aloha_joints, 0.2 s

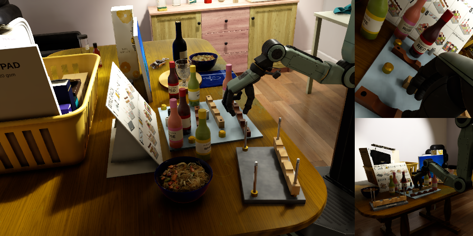R joints 20 -3 120 -4 -81 6, 518 -157 75, 0 0 -100, 89 -45 0, 29, tips 19 32 149, 31 80 150, 8 81 150, -13 48 80. Torso joints 624. Base. Camera 1233 747 666, -39 -79 -47, -88 47 -6
[0.356, -0.044, 2.096, -0.067, -1.405, 0.100, 0.26, 0.019, 0.032, 0.149, 0.031, 0.080, 0.150, 0.008, 0.081, 0.150, -0.013, 0.048, 0.080, 0.624, 0.000, 0.000, 0.000]

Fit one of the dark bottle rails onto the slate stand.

[0.352, -0.056, 2.097, -0.070, -1.394, 0.105, 0.26, 0.019, 0.032, 0.149, 0.031, 0.080, 0.150, 0.008, 0.081, 0.150, -0.013, 0.048, 0.080, 0.624, 0.000, 0.000, 0.000]
